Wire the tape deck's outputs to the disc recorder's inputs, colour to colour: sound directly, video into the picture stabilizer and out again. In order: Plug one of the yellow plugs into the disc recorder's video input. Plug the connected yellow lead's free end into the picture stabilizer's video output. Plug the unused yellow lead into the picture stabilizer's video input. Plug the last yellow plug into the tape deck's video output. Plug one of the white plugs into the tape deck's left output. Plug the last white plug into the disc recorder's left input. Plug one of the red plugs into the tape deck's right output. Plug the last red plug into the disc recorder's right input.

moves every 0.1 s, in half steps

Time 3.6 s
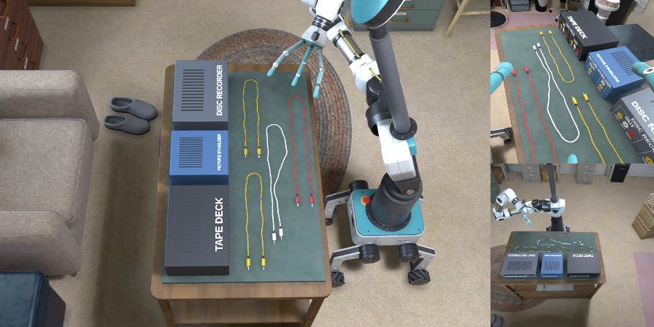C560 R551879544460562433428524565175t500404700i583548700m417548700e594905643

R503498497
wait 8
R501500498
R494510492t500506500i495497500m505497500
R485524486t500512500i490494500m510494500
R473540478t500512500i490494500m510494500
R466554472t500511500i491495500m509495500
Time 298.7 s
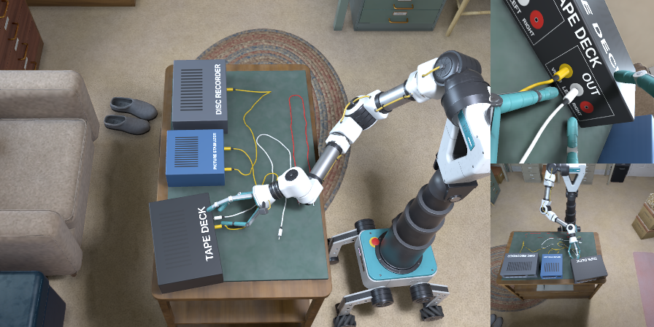C560 R490937448415549481458457580071t500474699i564533698m476514700e612898528

R507518506492508492500t500506500i496501501m505497500
R505512504492506492500t500500499i487497502m502499499
R503510503491506494500t500501498i480494502m504498498
R501508502493506494500
R502510501493508494500i480495502
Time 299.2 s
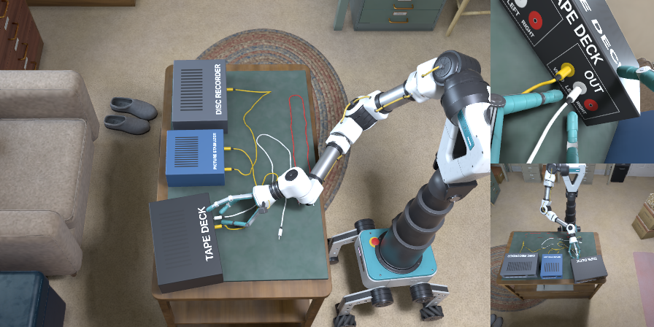C560 R490937447415550481459462583065t500479698i569532698m483510698e612899528

R502512501493508494500
R504514501493508494500
hold
hold
R500512506
R500512506500502494500
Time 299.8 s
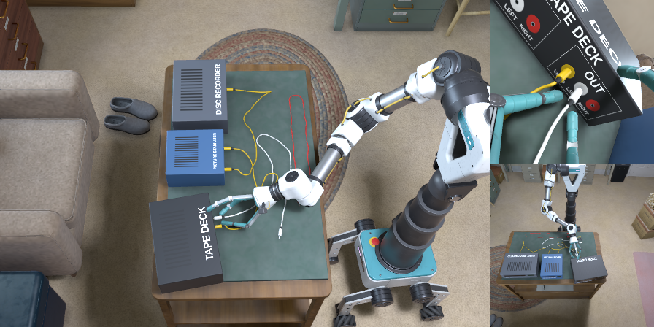C560 R490938447415550482461465585065t500479698i570532698m484509698e613899526

hold
hold
hold
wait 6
R500510506
R495500503495506495500
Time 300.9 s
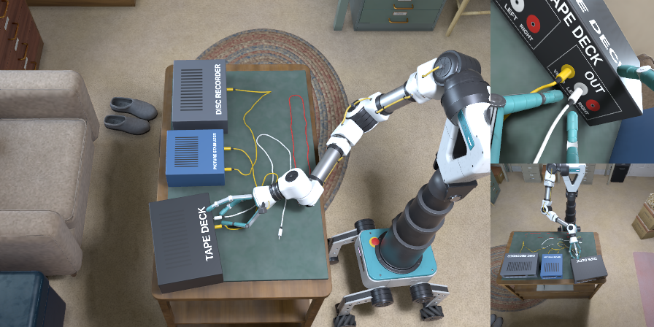C560 R490938447415550482461466585065t500479698i570532698m484509698e613899526

R489490501491508495500
R488490499491508495500
R491496502
hold
hold
hold
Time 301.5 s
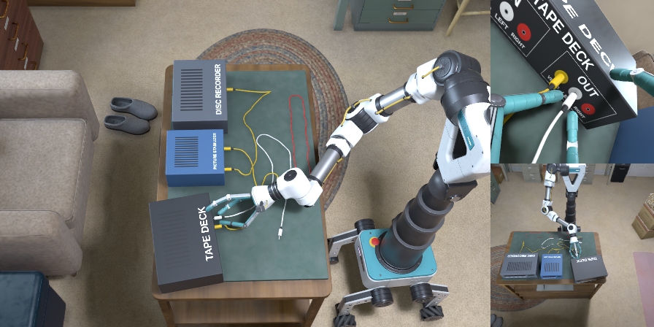C560 R489935446415550482463470588059t500479698i561527699m484509698e613899525

hold
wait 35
R499506504497502495500
R501506502
R501506502497504495500
hold
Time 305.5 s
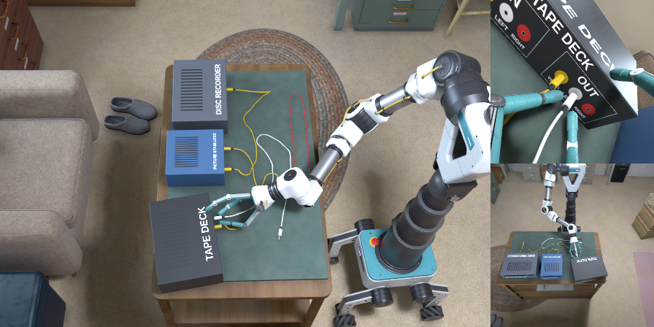C560 R489935446415550481463471588059t500479698i562527699m484509698e613900524

hold
hold
R499510504
R499512504
R499514504
R499516504
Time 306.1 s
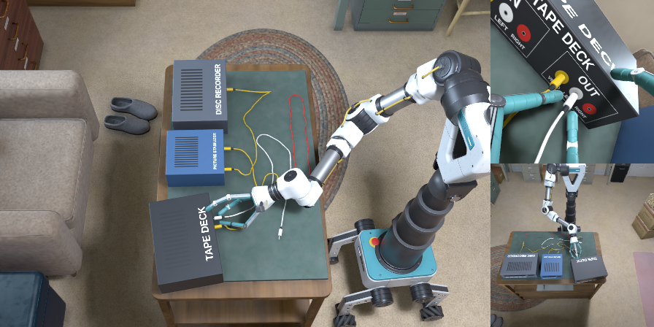C560 R489936446415550482464471589059t500479698i563528699m484509698e613900524

hold
Rt500503500i483498501m503498499
hold
hold
hold
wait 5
